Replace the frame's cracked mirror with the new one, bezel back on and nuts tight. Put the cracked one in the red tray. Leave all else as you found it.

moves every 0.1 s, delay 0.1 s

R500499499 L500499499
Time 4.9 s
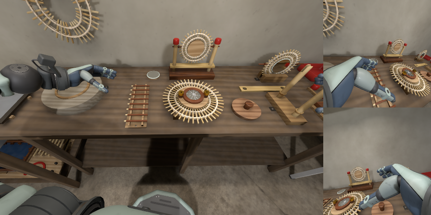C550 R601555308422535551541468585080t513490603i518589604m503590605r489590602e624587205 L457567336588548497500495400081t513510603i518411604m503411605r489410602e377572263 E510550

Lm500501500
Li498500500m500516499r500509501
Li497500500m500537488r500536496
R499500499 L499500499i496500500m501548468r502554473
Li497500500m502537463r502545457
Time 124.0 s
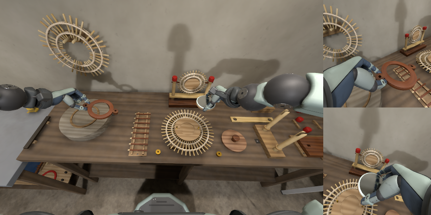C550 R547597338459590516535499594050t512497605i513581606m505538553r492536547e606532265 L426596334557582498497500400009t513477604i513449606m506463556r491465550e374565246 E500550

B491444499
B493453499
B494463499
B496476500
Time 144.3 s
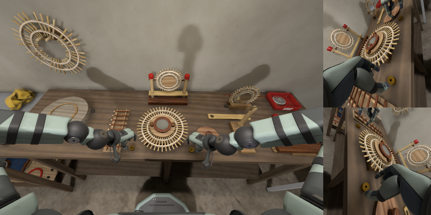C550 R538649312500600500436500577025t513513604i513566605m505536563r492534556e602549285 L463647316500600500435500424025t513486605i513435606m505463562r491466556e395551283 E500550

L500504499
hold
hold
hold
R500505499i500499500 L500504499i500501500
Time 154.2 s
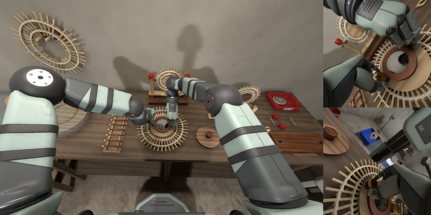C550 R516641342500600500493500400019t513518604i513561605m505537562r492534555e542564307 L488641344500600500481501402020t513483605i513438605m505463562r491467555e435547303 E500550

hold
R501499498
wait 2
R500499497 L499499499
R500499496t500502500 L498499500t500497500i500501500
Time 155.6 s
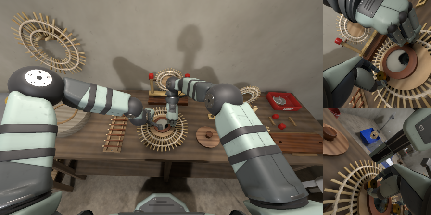C550 R516641341500600500493500400012t513521605i513556605m505537562r492534555e542563307 L487642344500600500481500402011t513477604i513445605m505463561r491467554e434548303 E500550

Rm500500497 Lm500500497
R501499498500503500500t501514496i501490497m500500497r500500498 L501499499500503500500t501488497i501509498m500500497r500500498
R501499498500521500500t501513497r500500498 L501499499500520500500r500500498e477506497
R500499499500541500500m500500497r500500498 L501499498499538500500m500500497r500500498
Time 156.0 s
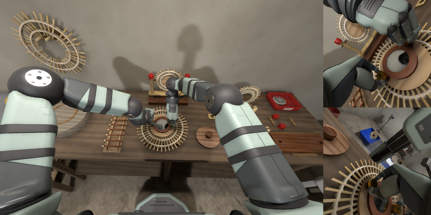C550 R516641341500600500491500400010t512523604i513554604m506537558r492534552e542563307 L487642344500600500479500402010t512477604i513446605m505463558r491467552e433548303 E500550

R500499499500551500500r500500498 L501499498500548500500i502509497r500500498
R500499499500552500500 L501499499500550499500
R501499499500552500500i502489497m500500498r500500498 L502500498500551499500i502510497m500500498r500499498
R501499499501553500500e541481490 L502500498500551499500
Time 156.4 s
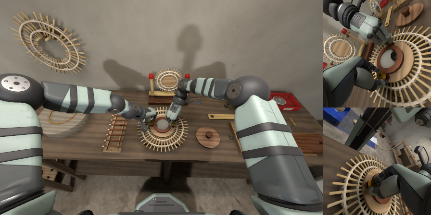C550 R516642341501600500432500427009t512524604i513555605m506537556r492534550e556555306 L487642344500600499426499432009t513476604i513445605m505463555r491467550e421550300 E500550

R500499500501553500500 L502500497501551499500
R501499500501552501500m500501498r500501499 L502500497500550500500m500499499r500499499
R501499500501552501500 L502500496500550500500
R500500500501552500500 L501500496499550500500
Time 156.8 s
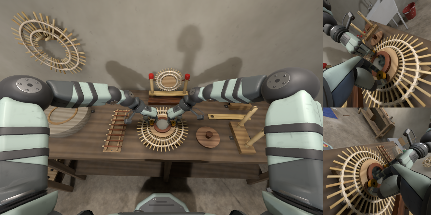C550 R516641341500600500400500504010t512524604i513555605m506537553r492534548e575546300 L488642344500600501400500508010t513476604i513445605m506463553r491465548e429553303 E500550

R500499500500552500500 L500500496499550499500
R500499500500552500500r500501499 L500500496499549499500r500499499
R500500500501553500500e483494502 L500500496500550500500
R500499500501550500500t502509498i501492498 L499500496500547500500t501492498i501508498
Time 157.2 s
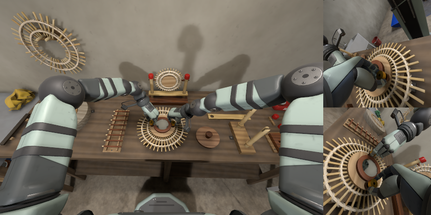C550 R516641341500600499431501572010t512524604i513555605m506538553r492535548e573541298 L488642344500600500431500573010t513476604i513445605m506462553r491464547e447558307 E500550

R500499500501532500500t500503499i500497499 L499500496500530500500t500497499i500503499
R500499500501513500500t500499500i500501500r500499501 L499500497500512500500t500501500i500499500r500501501
R500499500
Ri500501500 Li500499500
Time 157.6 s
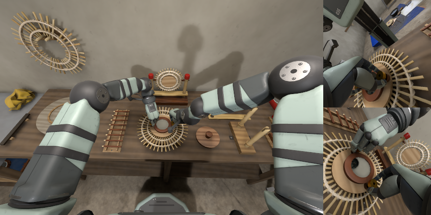C550 R516641342500600500463500593012t512522604i513555605m506538553r492535547e567540299 L488641343500600501462500593011t512477604i513445605m506462553r491464547e455561307 E500550

Rt500500499i500501500 Lt500501500i500499500
Rt500498500i500503500 Lt500502500i500497500
Rt500496500i500504500 Lt500503500i500497500
Ri500502500 Lt500503500
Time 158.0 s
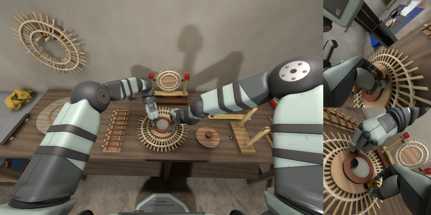C550 R516641342500600500463500593014t512521604i513557605m506538553r492534548e567540299 L488642343500600500462500593014t512479604i513443605m506462553r491465548e455561308 E500550

R499500499i500501500m500499502r500500501 L499499498t500503500m500501503r500501502
Ri500501500m500500505r500499504 Li500499500m500501506r500501504
R499499499m500500505r500499505 Li500498500m500501506r500501505
R499499499i499502500m500500505r500499505 Lm500500505r500501505
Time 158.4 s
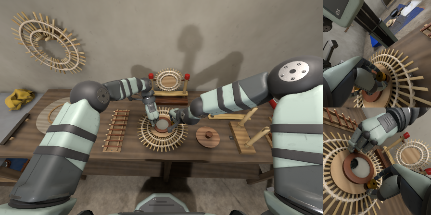C550 R516641342500600500463500593018t512518604i513560605m506537554r492534549e567540299 L488642343500600500462500593018t512482604i513441605m506463556r491466550e454561307 E500550

Rm500500505r500500504 Lm500500504
Lr500500502
R500499499500489500500m500500503 L500499498500489500500
R500499498499470499500 L500499498500471501500r500500501
